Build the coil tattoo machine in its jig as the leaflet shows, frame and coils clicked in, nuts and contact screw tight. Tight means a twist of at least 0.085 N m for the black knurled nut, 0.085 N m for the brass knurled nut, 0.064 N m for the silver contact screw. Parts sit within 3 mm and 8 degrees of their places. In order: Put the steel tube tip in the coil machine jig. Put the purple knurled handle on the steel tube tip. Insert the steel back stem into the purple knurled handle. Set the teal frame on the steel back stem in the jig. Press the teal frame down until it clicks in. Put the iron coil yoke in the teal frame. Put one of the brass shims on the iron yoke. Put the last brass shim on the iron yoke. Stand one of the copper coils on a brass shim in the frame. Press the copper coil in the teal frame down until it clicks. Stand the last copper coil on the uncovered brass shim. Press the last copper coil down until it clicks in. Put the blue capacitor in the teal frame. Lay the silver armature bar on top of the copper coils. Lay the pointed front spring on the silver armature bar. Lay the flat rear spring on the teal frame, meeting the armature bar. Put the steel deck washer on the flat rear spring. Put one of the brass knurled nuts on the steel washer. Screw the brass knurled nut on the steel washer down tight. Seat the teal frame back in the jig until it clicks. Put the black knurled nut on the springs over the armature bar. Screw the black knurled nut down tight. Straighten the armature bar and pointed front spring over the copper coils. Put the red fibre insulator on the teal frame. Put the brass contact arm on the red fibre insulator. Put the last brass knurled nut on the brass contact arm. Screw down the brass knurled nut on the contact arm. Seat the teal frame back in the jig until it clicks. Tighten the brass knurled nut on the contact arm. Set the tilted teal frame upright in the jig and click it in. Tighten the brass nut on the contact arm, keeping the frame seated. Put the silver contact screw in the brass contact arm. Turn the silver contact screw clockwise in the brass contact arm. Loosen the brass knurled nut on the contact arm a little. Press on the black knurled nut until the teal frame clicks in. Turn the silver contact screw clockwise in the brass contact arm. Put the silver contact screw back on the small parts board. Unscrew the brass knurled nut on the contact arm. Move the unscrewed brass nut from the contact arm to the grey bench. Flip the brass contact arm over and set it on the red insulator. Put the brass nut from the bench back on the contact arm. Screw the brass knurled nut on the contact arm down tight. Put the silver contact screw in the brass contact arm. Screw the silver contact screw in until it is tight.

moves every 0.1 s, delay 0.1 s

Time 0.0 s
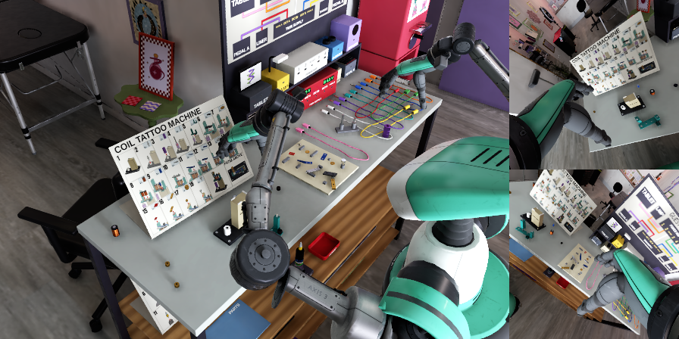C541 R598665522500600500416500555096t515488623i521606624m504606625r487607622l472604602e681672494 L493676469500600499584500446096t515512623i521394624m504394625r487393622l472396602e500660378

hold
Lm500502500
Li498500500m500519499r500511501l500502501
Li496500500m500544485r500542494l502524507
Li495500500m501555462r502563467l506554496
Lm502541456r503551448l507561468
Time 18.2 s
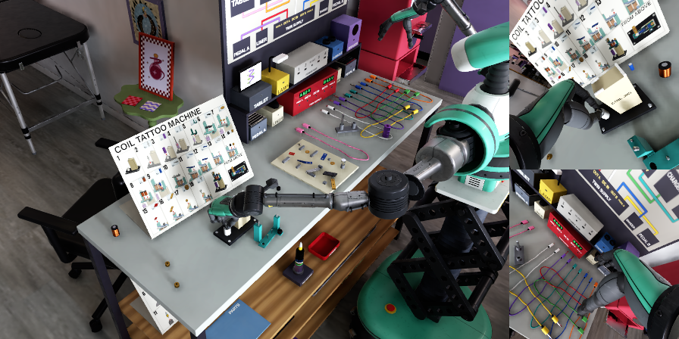C541 R629687662500600499414500552096t515488623i521606624m504606625r487607622l472604602e715693656 L477748481493600505576508435000t516462624i517445626m506455563r490457556l478458551e578689452

Lt501493498i501507497
Lt500498500i500502500
Lt500501500i500499500
Lt500501500i500499500
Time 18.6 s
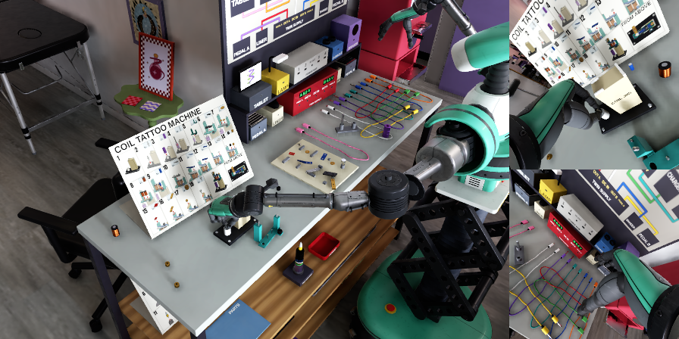C541 R629687662500600499414500552096t515488623i521606624m504606625r487607622l472604602e715693656 L477748481493600505576508435000t516463624i517444626m506455563r490457556l478458551e578689452

L501500500t500502499i500498499
Lt500502500i500497500
Lt500503500
Lt500502500i499497500m500501503r500502502l500501502
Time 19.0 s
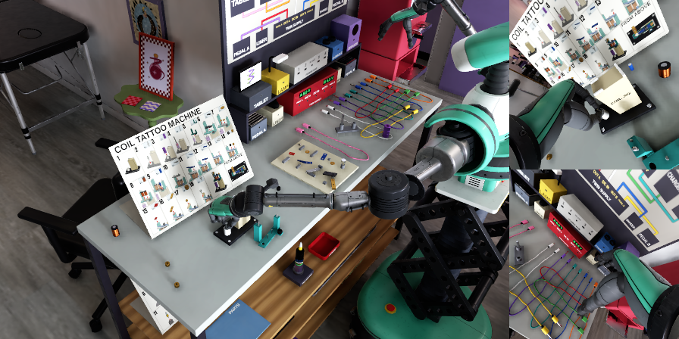C541 R629687662500600499414500552096t515488623i521606624m504606625r487607622l472604602e715693656 L477748481493600505575509435002t516465624i517442625m507455563r490457556l478458551e578689452

L500498500m500501504r500501504l500501503
L500495500m500502506r500503505l501502505
L500490500t499501500m500500507r500501506l501501503
L500486500r500500504l501502504
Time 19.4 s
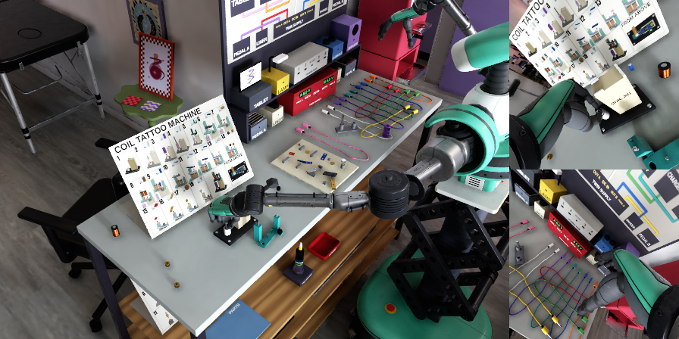C541 R629687662500600499414500552096t515488623i521606624m504606625r487607622l472604602e715693656 L477747481493600505576508435004t516467624i516439625m507457567r490459559l478459554e579689452

L500486500m500499504r500500504l500501504
L500491500r500500502
Lm500500502r500500502
hold
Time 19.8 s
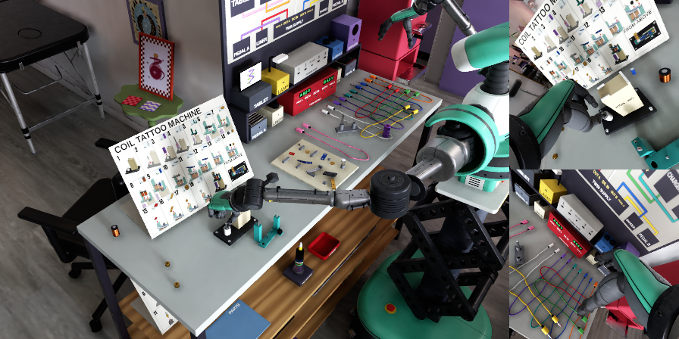C541 R629687662500600499414500552096t515488623i521606624m504606625r487607622l472604602e715693656 L477743481493600505576509435005t515468624i516439625m507456573r490460565l478461559e579688452

Lr500500501
Lt500502501i499498500l501500500
L501491500t500508501i499492500
L501479500t500510500i499489500
L500464500
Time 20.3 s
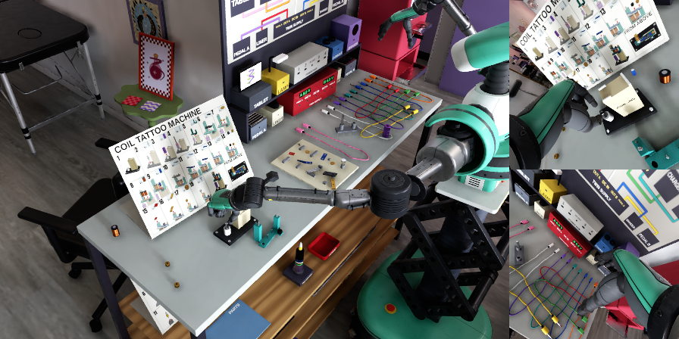C541 R629687662500600499414500552096t515488623i521606624m504606625r487607622l472604602e715693656 L477740481493600505576509435012t515472625i515434625m507456574r490460566l479461559e579688451

L500454500
L500447500t500502500i500499500
L501444500
L507447506
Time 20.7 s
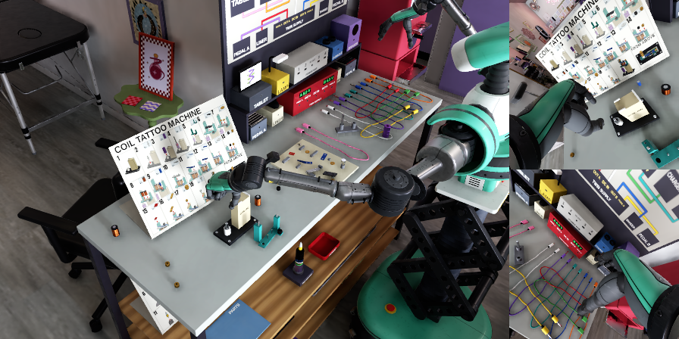C541 R629687662500600499414500552096t515488623i521606624m504606625r487607622l472604602e715693656 L477722481493600505576509435021t515478624i515428625m507456574r490460566l479461559e579686452

L516454514500501499500
L528468525
L537484532500502499500
L542495536500503500500
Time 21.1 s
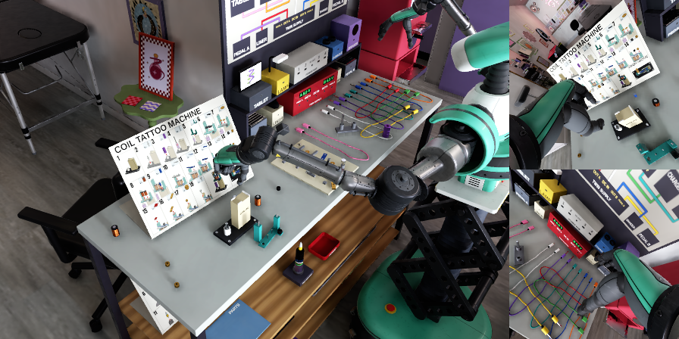C541 R629687662500600499414500552096t515488623i521606624m504606625r487607622l472604602e715693656 L487705490494600505575508434022t515479624i515428625m507456574r490460566l479461559e582684448

L543499537500503499500
L543500538500503499500
L543501538e514502488
L544501538500503499500e512503491
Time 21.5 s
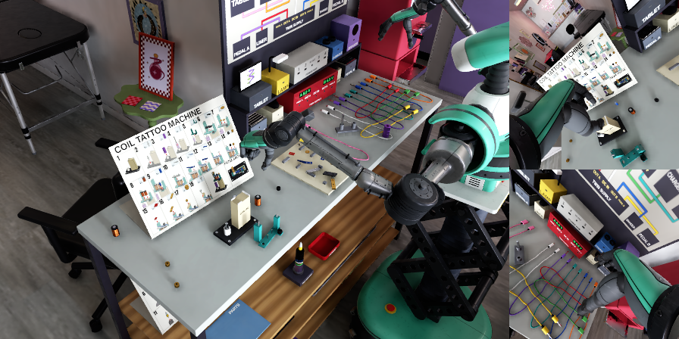C541 R629687662500600499414500552096t515488623i521606624m504606625r487607622l472604602e715693656 L502705503494600505573508432022t515479624i515428625m507456574r490460566l479461559e588684443

L543500538e508502494
L543500538500503499500e505502496
L543500538e503500498
L543500538500503499500
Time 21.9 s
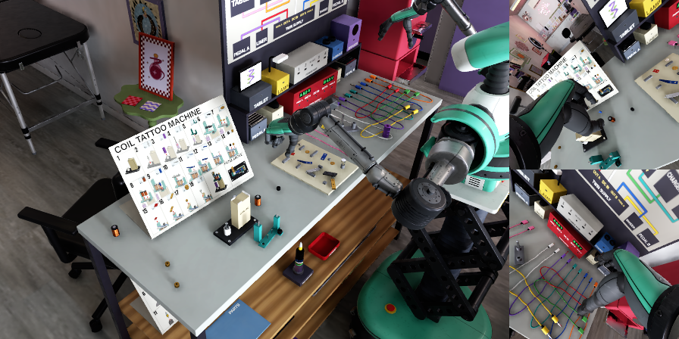C541 R629687662500600499414500552096t515488623i521606624m504606625r487607622l472604602e715693656 L519705518494600505570508429022t515479624i515428625m507456574r490460566l479461559e592685440

L543500538
L543500538500503499500
L543500537500503499500
L543500537500503499500
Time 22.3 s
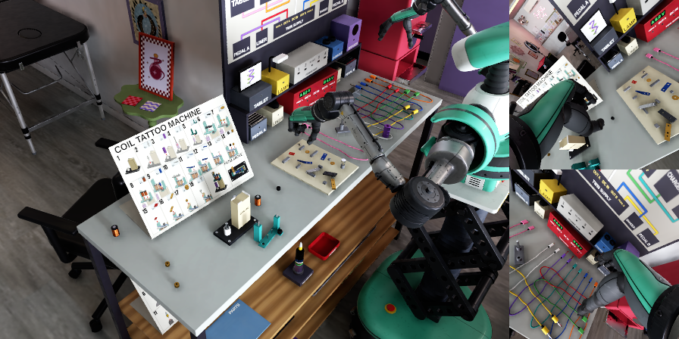C541 R629687662500600499414500552096t515488623i521606624m504606625r487607622l472604602e715693656 L536705533495600505568507427022t515479624i515428625m507456574r490460566l479461559e591684440

L543500537500502499500
L543499538500502499500
L543499538500502499500
L543500537500503499500
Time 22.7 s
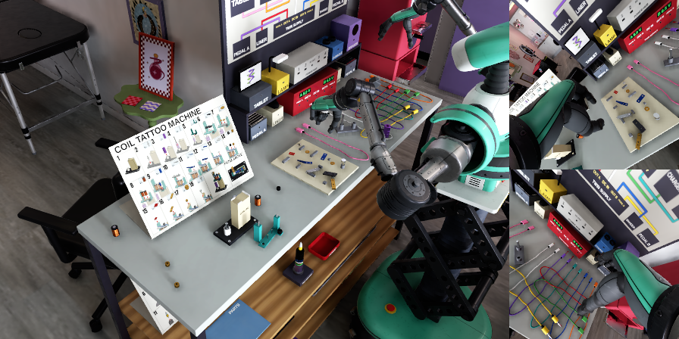C541 R629687662500600499414500552096t515488623i521606624m504606625r487607622l472604602e715693656 L554705548495600505566507425022t515479624i515428625m507456574r490460566l479461559e585684446

L543500537
L542500537500503499500
L542501538499503500500e470493546
L542506537499503500500
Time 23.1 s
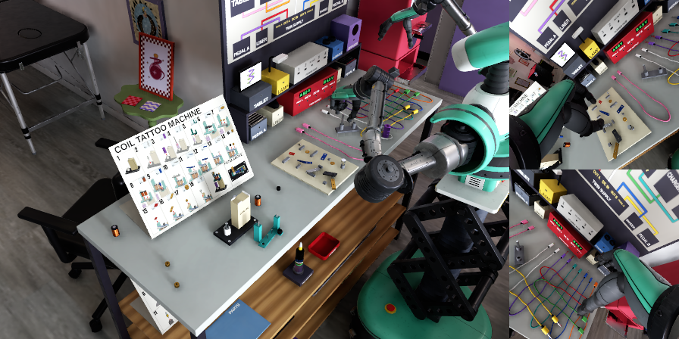C541 R629687662500600499414500552096t515488623i521606624m504606625r487607622l472604602e715693656 L571705563496600505564506423022t515479624i515428625m507456574r490460566l479461559e573683459

L542512536
L540521534500502499500
L538525533
L537528533500502499500e490503554
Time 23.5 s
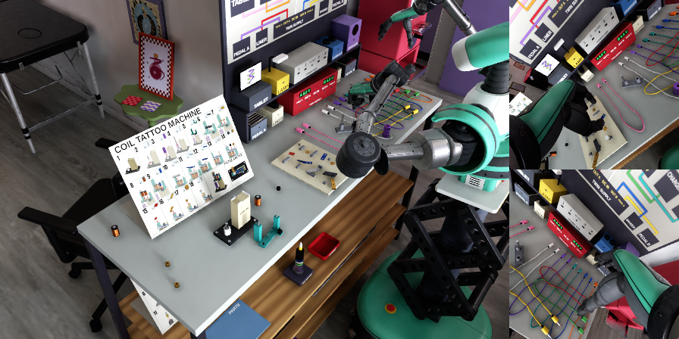C541 R629687662500600499414500552096t515488623i521606624m504606625r487607622l472604602e715693656 L587711577497600504561505421022t515479624i515428625m507456574r490460566l479461559e564682480

L537529533500502499500
L536529532500502500500
L537528532500502500500
L537528532500502500500
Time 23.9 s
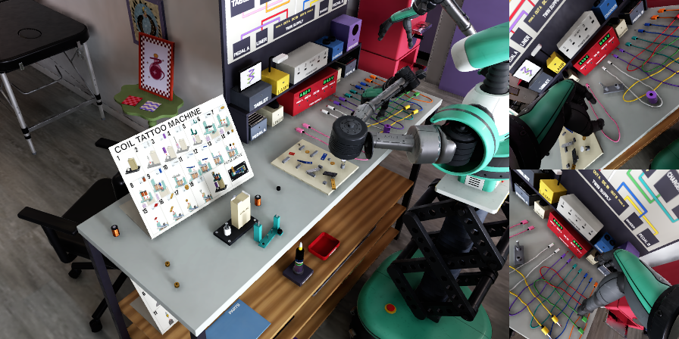C541 R629687662500600499414500552096t515488623i521606624m504606625r487607622l472604602e715693656 L602722590497600503559504420022t515479624i515428625m507456574r490460566l479461559e561684503

L537528532500502499500e511510553
L536528532
L534527530501502500500
L528526524501502500500
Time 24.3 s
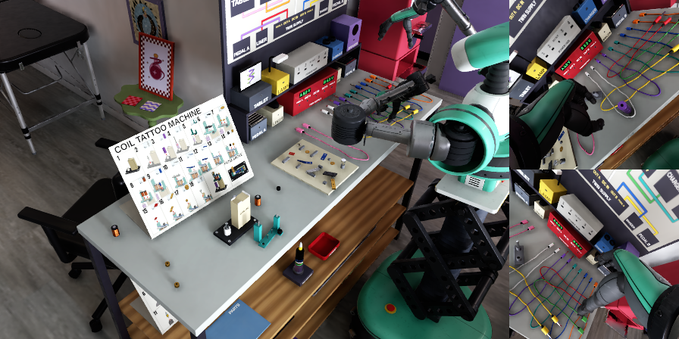C541 R629687662500600499414500552096t515488623i521606624m504606625r487607622l472604602e715693656 L619735605498600503557503418022t515479624i515428625m507456574r490460566l479461559e567690529

L519523516
L509516508
L503508503
hold
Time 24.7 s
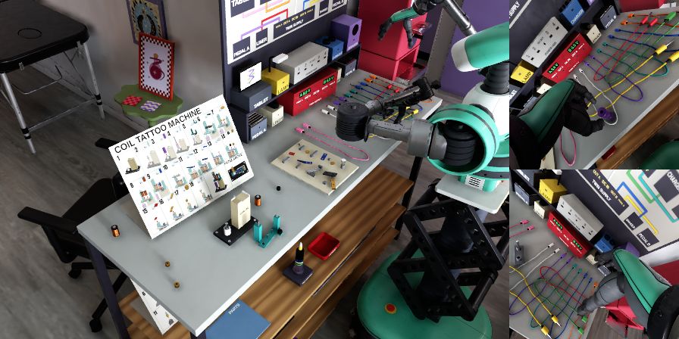C541 R629687662500600499414500552096t515488623i521606624m504606625r487607622l472604602e715693656 L624742609498600503556504417022t515479624i515428625m507456574r490460566l479461559e570693536

hold
hold
L498508501499500500500
L496516502e500503499
L497520501
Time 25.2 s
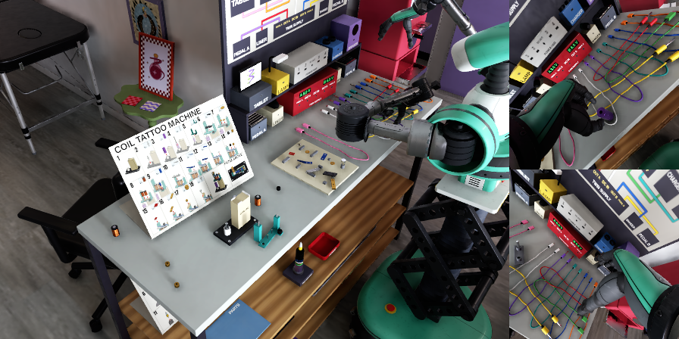C541 R629687662500600499414500552096t515488623i521606624m504606625r487607622l472604602e715693656 L623745610498600502556503417022t515479624i515428625m507456574r490460566l479461559e570695536

L498516500
L500510500
hold
hold
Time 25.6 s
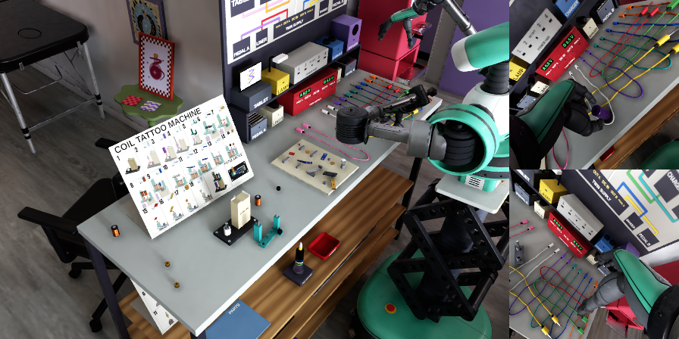C541 R629687662500600499414500552096t515488623i521606624m504606625r487607622l472604602e715693656 L623750610498600502556503417022t515479624i515428625m507456574r490460566l479461559e570696535

Lt500497500i500503500
Lt500495500i500505500
Lt500495500i500505500
Lt500496500i500505500
Lt500496500i500505500
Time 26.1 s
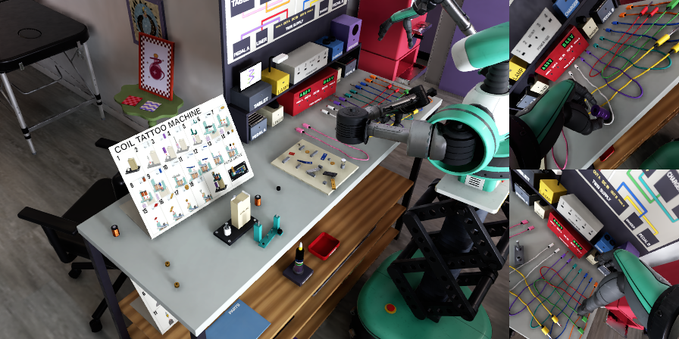C541 R629687662500600499414500552096t515488623i521606624m504606625r487607622l472604602e715693656 L623750610498600502556503417016t515475624i515432625m507456574r490460566l479461559e570696535

Lt500496500i500505500
Lt500499500i500506500
Lt500497499i500504499
Lt501491498i502509497m500500498r500500498l500500498
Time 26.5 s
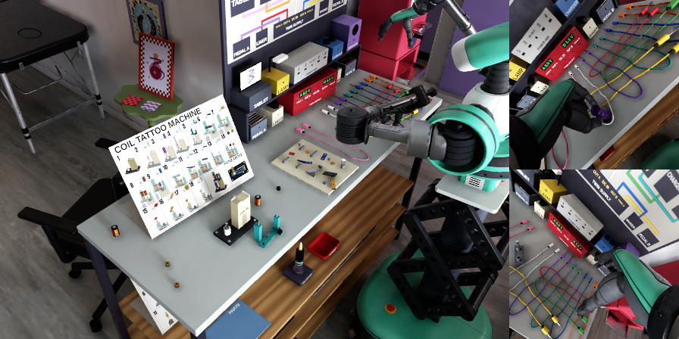C541 R629687662500600499414500552096t515488623i521606624m504606625r487607622l472604602e715693656 L623750610498600502556503417011t515472625i515436626m507456574r490460566l479461559e570696535

Lt501485496i502513495m500500497r500500497
Lm500500497l501500497
Lt502484496i502513496m500500497r500500497
Lm500500497r500500497l501499498
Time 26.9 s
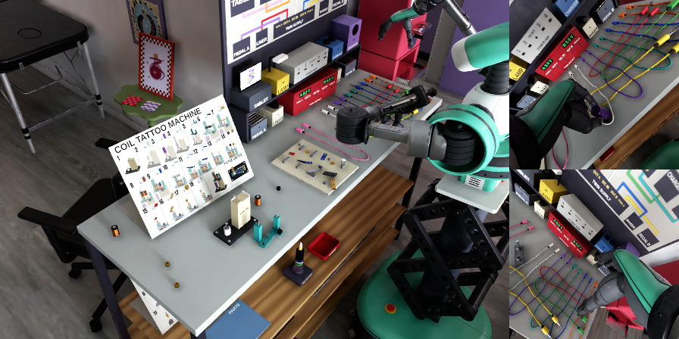C541 R629687662500600499414500552096t515488623i521606624m504606625r487607622l472604602e715693656 L623750610498600502556503417010t515472624i515438625m507456571r490460563l479461557e570696535

Lm500500497l500500498
Lt501485496m500500497r500500497l500500498
hold
L500497500m500500497r500499497l500499498
